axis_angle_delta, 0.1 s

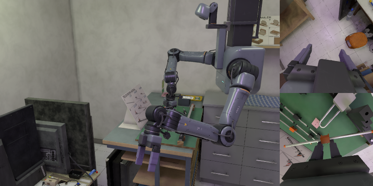R 396 -157 147, 8 -9 -99, -63 77 -12, 25. L 524 622 242, 20 42 -88, 53 -81 -27, 94. Base. Camera 473 1399 769, 8 -96 -28, -100 -8 -2

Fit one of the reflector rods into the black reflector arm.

right position: -4.0 5.8 0.6; rotation: -0.07 -0.07 0.99 15.1; gripper: 0.0
left position: 0.0 0.0 0.0; rotation: -0.11 -0.98 -0.15 0.1
